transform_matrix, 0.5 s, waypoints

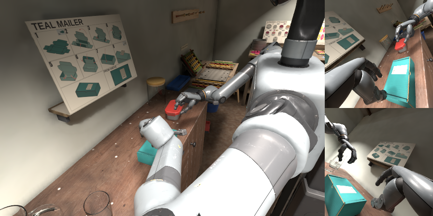R 445 -218 144, 47 58 -66, 54 40 74, 21, tips 16 21 123, 26 72 125, 6 44 74, -13 40 67. L 450 74 164, 21 -21 -96, -64 71 -30, 36, tips 17 -21 124, 26 -73 125, 6 -73 124, -15 -73 121. Base. Camera 155 559 626, 39 -78 -49, -90 -43 -4
right matrix: -0.696 0.539 0.475 0.445 0.708 0.404 0.580 -0.218 0.121 0.739 -0.662 0.144; gripper: 0.021; thumb: 0.016 0.021 0.123; index: 0.026 0.072 0.125; middle: 0.006 0.044 0.074; ring: -0.013 0.040 0.067
left matrix: -0.738 -0.642 0.209 0.450 -0.675 0.708 -0.210 0.074 -0.013 -0.296 -0.955 0.164; gripper: 0.036; thumb: 0.017 -0.021 0.124; index: 0.026 -0.073 0.125; middle: 0.006 -0.073 0.124; ring: -0.015 -0.073 0.121
base: 0.000 0.000 0.000

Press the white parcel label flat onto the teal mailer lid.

right matrix: -0.696 0.539 0.475 0.446 0.708 0.404 0.579 -0.241 0.120 0.739 -0.662 0.166; gripper: 0.030; thumb: 0.017 0.015 0.123; index: 0.027 0.078 0.125
left matrix: -0.732 -0.647 0.216 0.445 -0.682 0.699 -0.217 0.096 -0.011 -0.306 -0.952 0.195; gripper: 0.048; thumb: 0.017 -0.015 0.124; index: 0.026 -0.078 0.125; middle: 0.006 -0.079 0.124; ring: -0.015 -0.079 0.121
